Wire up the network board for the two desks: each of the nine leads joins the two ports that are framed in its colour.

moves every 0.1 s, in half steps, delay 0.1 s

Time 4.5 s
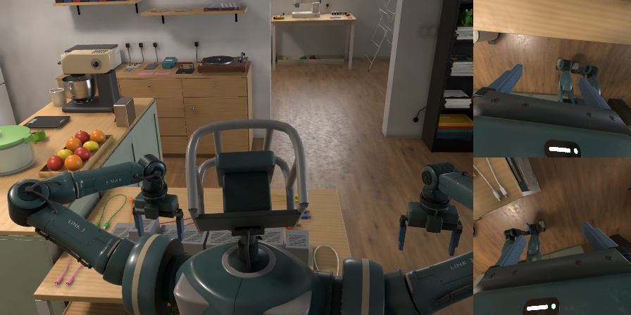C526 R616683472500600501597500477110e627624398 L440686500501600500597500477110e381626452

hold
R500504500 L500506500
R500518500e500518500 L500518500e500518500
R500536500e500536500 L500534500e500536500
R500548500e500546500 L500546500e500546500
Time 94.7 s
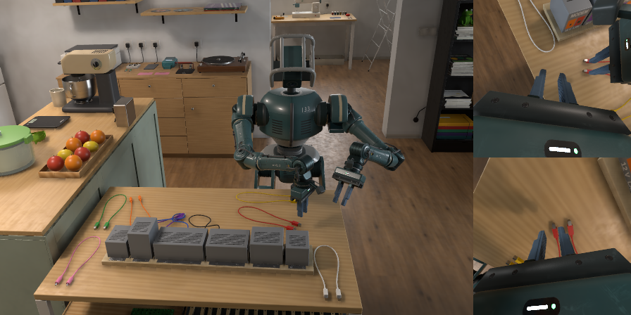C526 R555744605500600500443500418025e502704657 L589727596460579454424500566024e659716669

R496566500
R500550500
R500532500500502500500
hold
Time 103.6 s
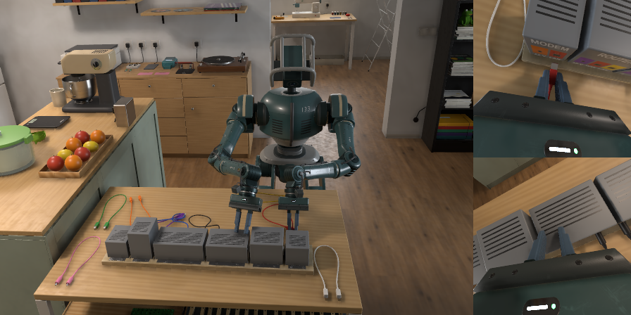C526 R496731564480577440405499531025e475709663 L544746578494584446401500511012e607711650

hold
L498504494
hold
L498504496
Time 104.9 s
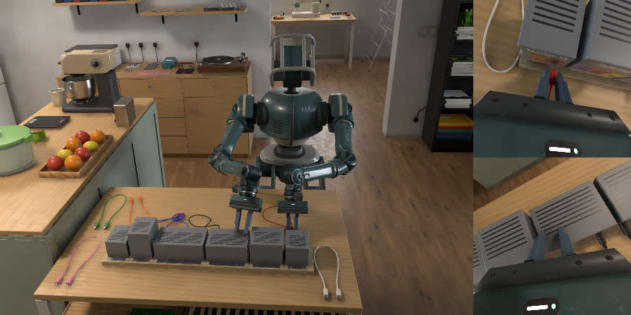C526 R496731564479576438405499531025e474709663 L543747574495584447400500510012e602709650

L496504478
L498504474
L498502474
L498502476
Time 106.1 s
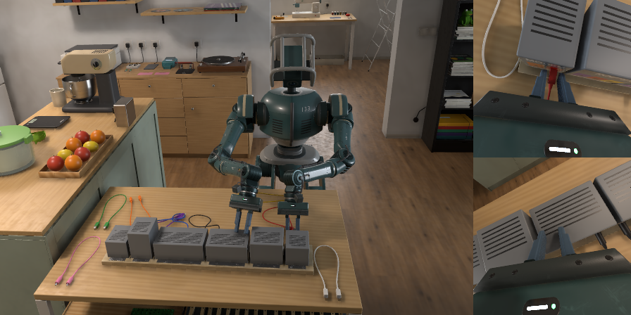C526 R496731564479576438405499531025e474709663 L543746571495584447400500510021e601708650

R500550502 L498500500
R500540502 L500492506
R502522504e496496500 L505480514
R505502508508498495500 L514468523500500500503e534496493
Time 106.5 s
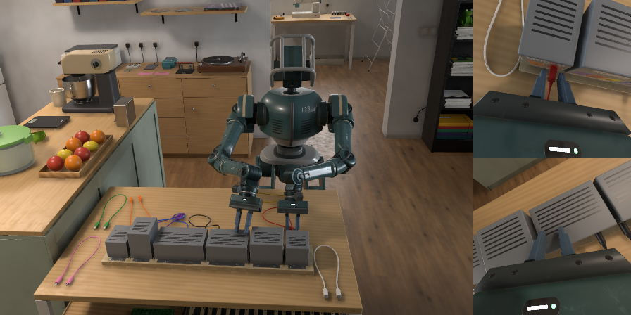C526 R496731564479577440405499531025e474708663 L543744573495585447401500510021e603708650

R509478515508494495500 L535460533
R520456524510488497500 L562458543
R537452539514476503500 L592466547
R555472556521462508500 L612474547
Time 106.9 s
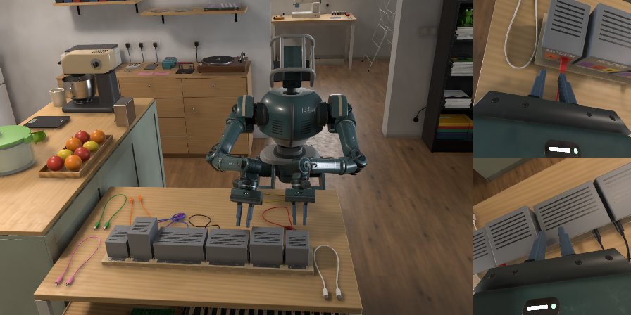C526 R500724570485581444402497521025e472705662 L555735581494584446400500510024e619710650

R572488574527446512500 L624478548
R585502587531432512500 L626478548e619504535
R595514587531426510500 L616482543502500498500
R600526576529424508500 L597484536
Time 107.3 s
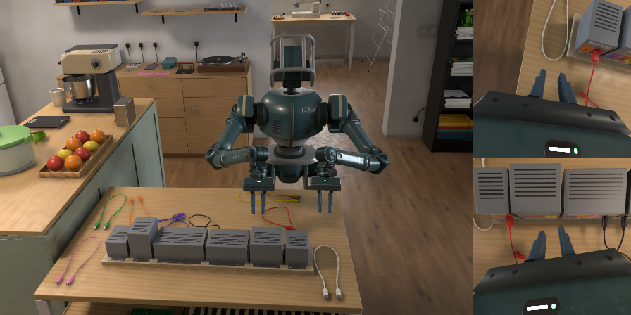C526 R517724587499591458404488475025e472705662 L580730591494584446400500510024e643711657

R605540560526422504500 L570490526
R606548544522422498500 L543494515
R597552530518430497500 L521498506
R582548520514442495500
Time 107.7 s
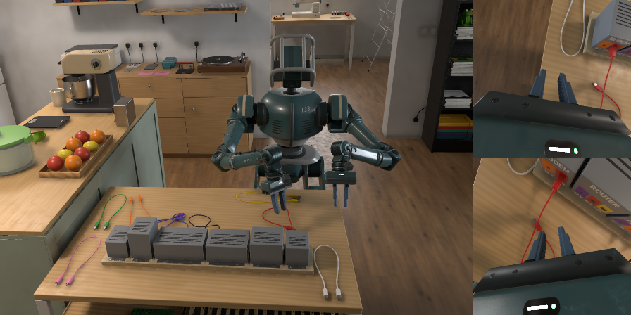C526 R539733597516596479432495427025e481707660 L591728595495584447400500510024e652711661

R557536511510460495500
R533522507506476498500
R514510503502488500500
R506504502
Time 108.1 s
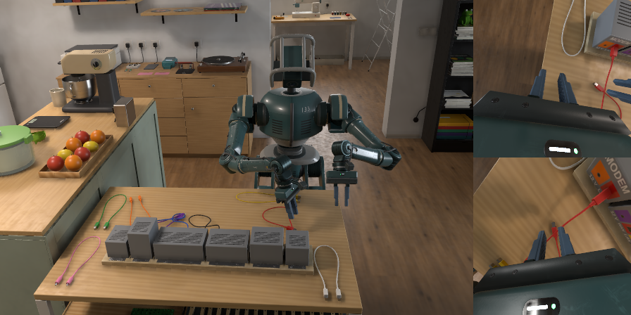C526 R547738599521597488449500414025e487708659 L591728595495585447400500510024e652711661

hold
R500500500
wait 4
L500500502
hold
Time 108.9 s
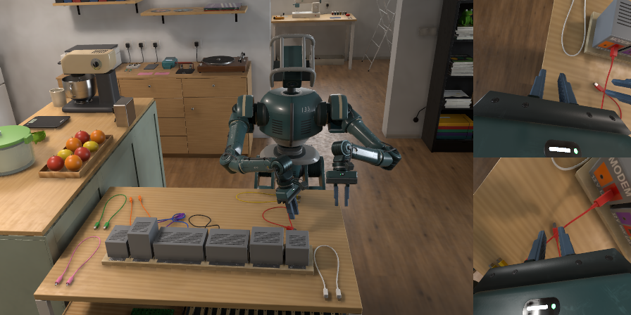C526 R548738599521597488449500414025e487708659 L591728595495585447400500510024e652711661

hold
hold
R504508496507502509500
R507518491514504519500
R513534489518506527500
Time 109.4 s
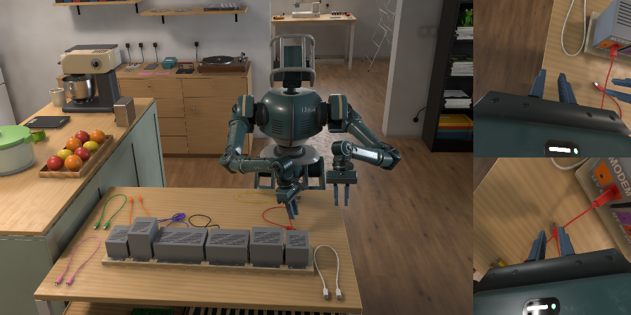C526 R548739598516598491448500414025e492705658 L591728595495585447400500510024e652711661

R511550491518508527500
R506558496512506519500 L500500502
R500560500
R498548500
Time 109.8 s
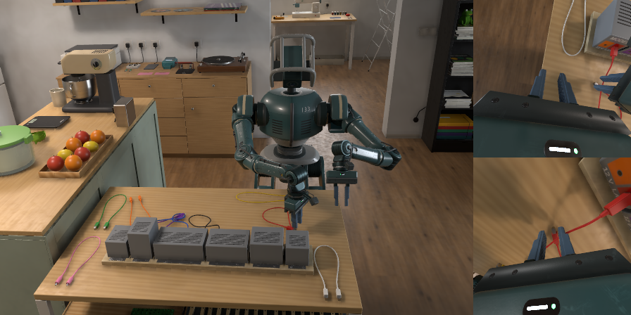C526 R550750596500600501444500417025e505703657 L591728595495585447400500510024e652711661

R500530500
R502512500
hold
hold
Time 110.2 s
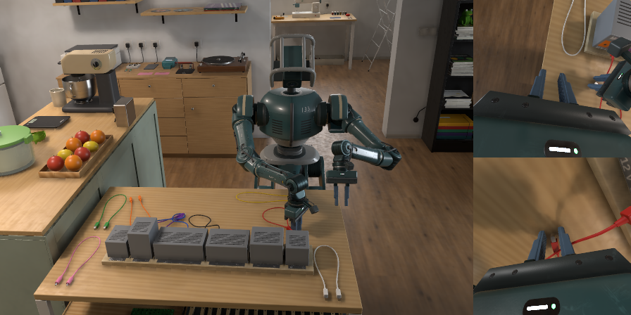C526 R549755596500600500444500417025e505705657 L591728596495585447400500510024e652711661

R500502500500500500475
hold
hold
hold
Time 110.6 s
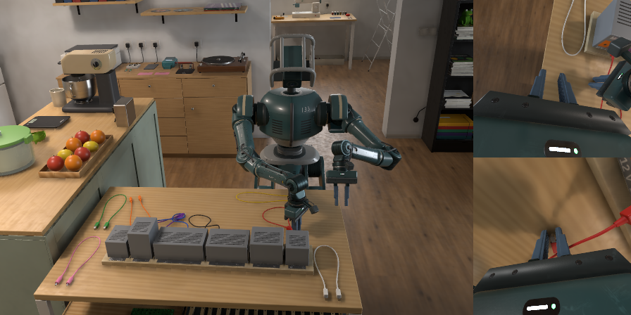C526 R549755596500600500444500417008e505705657 L591728595495585447400500510024e652711661

hold
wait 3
R500492500 L496498500500502504500
R500482500 L490498503502504506503
R500464498 L480496506505508512500
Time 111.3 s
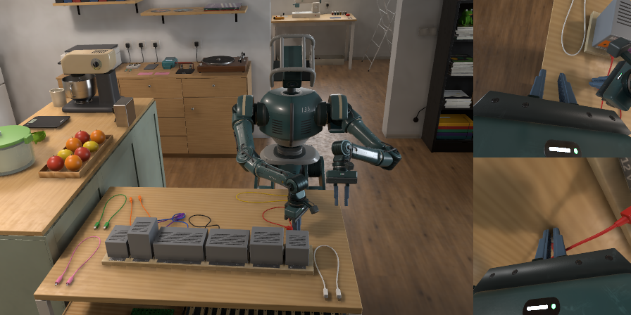C526 R549754596500600500445500417007e505705657 L591728596493585447401498511025e653711662

R500450498500504498500 L473492508505512518500
R498442500497514492500 L465490511508516523500
R496446500495528486500e460494497 L459488513510518527500
R492454501492548479500e444510502 L455486514510518529500
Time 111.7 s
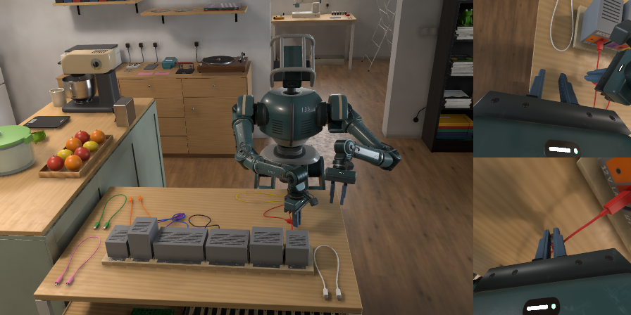C526 R549744596504600498439501421007e500702656 L584726597476585453403484520027e652713662

R492462503492564471500 L455486514510518529500
R490470505495574464500 L455488514510518529500
R490474503497576460500 L455486516510518529500
R490472503500578456500 L457486515510518529500
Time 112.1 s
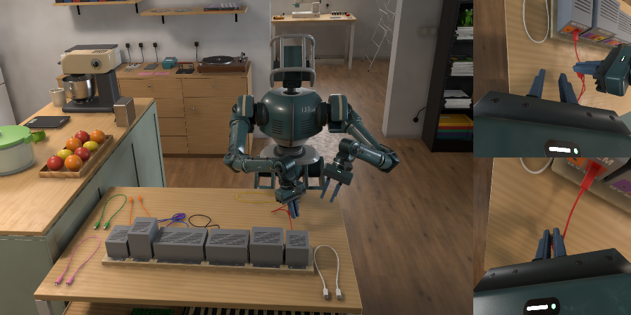C526 R548736597523596486411516457007e487711660 L575724600453580464412462530027e650716663

R490472503504576452500 L457484515508518527500
R488472503510572449500 L457484515510518527500
R488472505514568447500 L459486515510518527500
R490472503516560449500 L457488513508518527500
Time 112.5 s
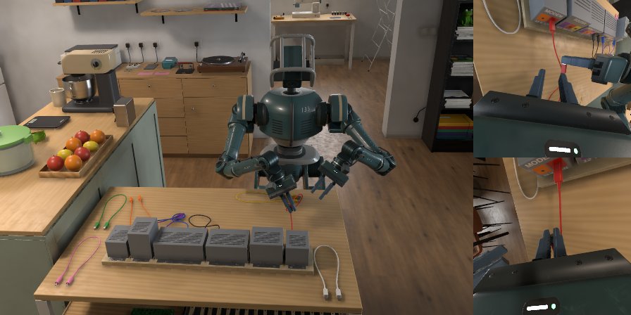C526 R546730598545584471413549508007e480722668 L565720604433571477427442537027e647720663

R492476503514552455500 L457494511508516523500
R494484500511536467500 L460504505507510517500
R496492500506522479500 L466508503505506510500
R498496500503510490500 L476510500
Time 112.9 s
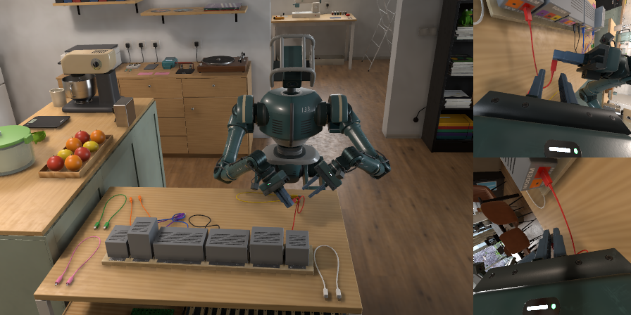C526 R544726598558572461439570538007e478730674 L557720606421560488440430540027e641723662

L484508499500502502500
L494506498
L498504500
hold
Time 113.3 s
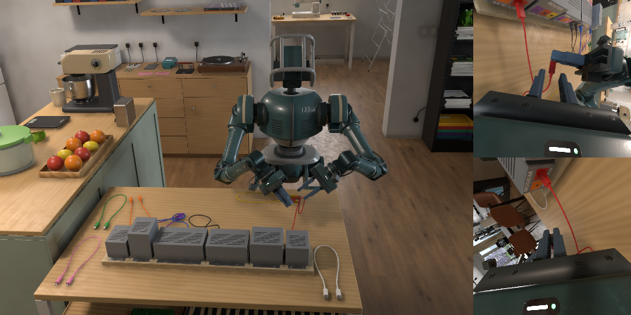C526 R544725598559570460442571540007e478730674 L554721605420559489442429540027e640724662

hold
hold
B500498500
B500492500
B500485500
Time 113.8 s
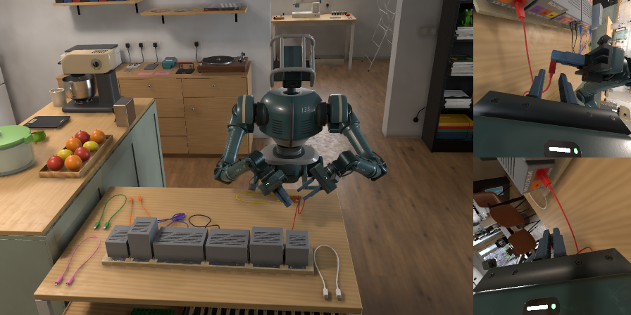C526 R543725599558571460442571540007e477730674 L553721606420559489442429540027e639724662

B499477499
B499472499
B499468499
B500468500
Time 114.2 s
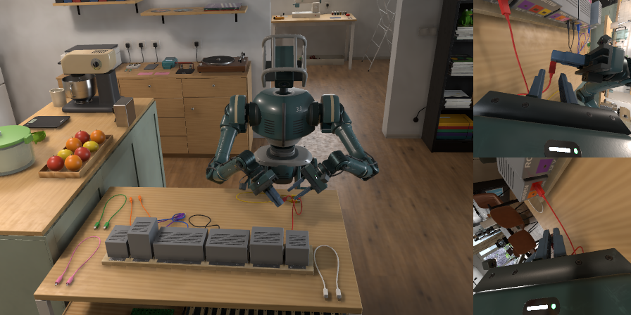C526 R532725600558571460442571540007e466730675 L541721607420559489442429540027e628724663

B500469500
B500473499
B499479499
B499486500
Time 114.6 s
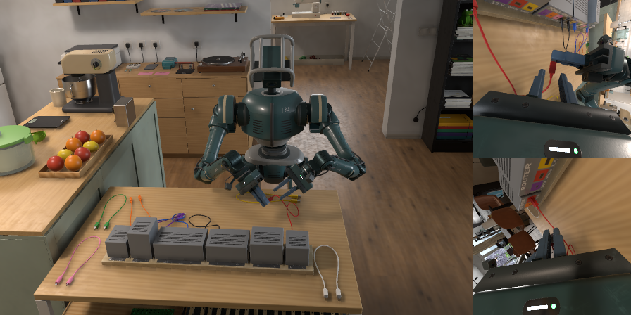C526 R519725601559570460442571540007e454730677 L529721608420559490442429541027e616724664

hold
hold
R502500500
hold
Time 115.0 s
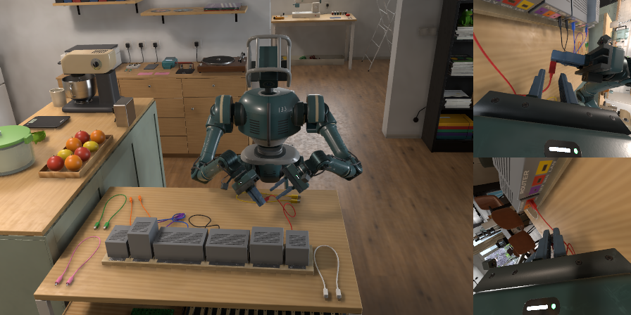C526 R518726601558571460442571540007e453730677 L528721608420559489442429540027e614724665

hold
L490508499
L480516498502500498500
L468524497504500498500
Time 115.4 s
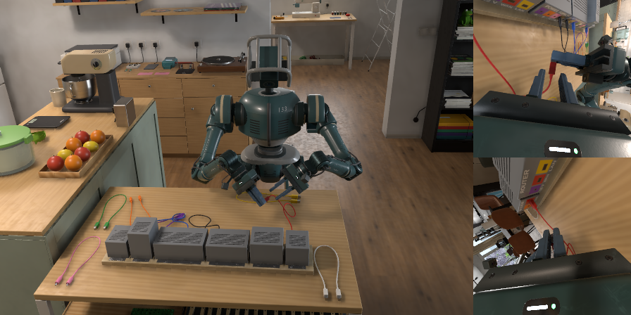C526 R518725601558571460442571540007e453730677 L526723608421560490442429540027e613724664

L461526495504498498500
L468524497
L480516498
hold
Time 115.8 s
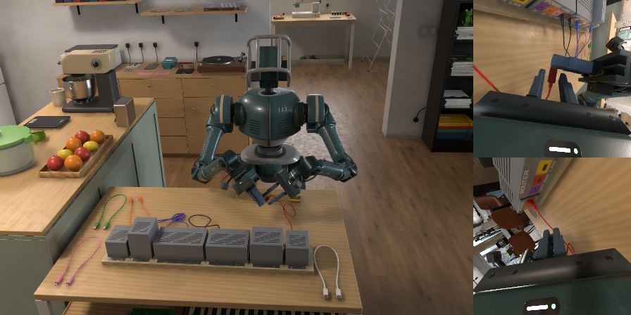C526 R518725601558570460442571540007e453730677 L519728607421561490441429538027e608725663

hold
L500500500
L500500500500500500472
hold
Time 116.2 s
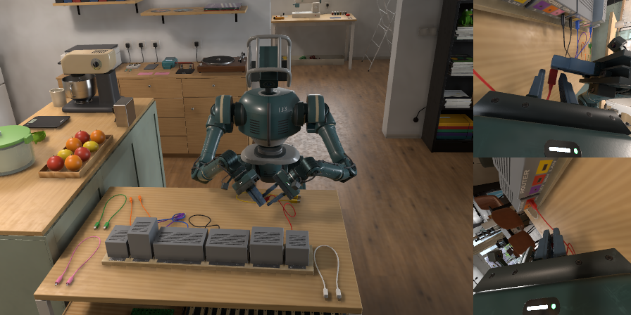C526 R518725601558570460442571540007e453730677 L519728607421561490441429539021e608726663

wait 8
L502500498
hold
hold
R500500500500500500518
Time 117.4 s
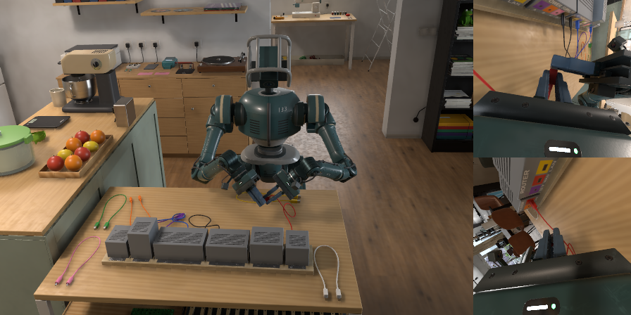C526 R518725601558570460442571540007e453730677 L519728607421561491441429539012e608725663

hold
hold
hold
hold
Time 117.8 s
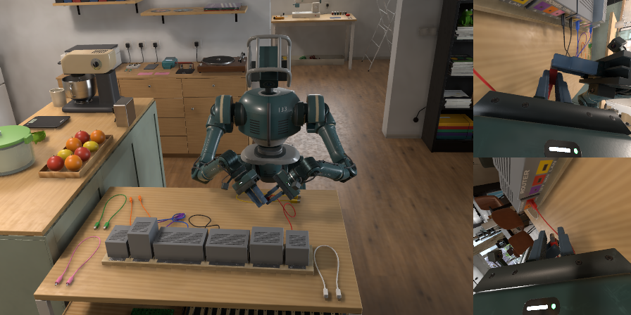C526 R518725601558570460442571540025e453730677 L519728607421561490441429539012e608725663

hold
R498498500
R494496500
R488490499 L500502498500498498500
R480484500 L499504492497496492500
R472480496500500502500 L500510482493490483500
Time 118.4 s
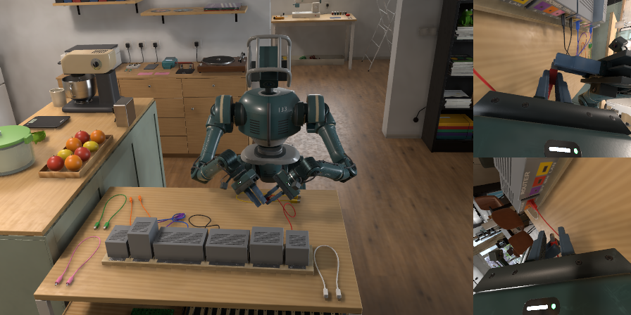C526 R517724601558571460442571541025e452729677 L519728607422562489439430538012e608725663

R463478491499500506500 L502518472488482473500
R452482478495500514500 L503524462483474461500
R443490463490500527500 L504528452480468452500
R433502445486500543500 L506530447478466448500
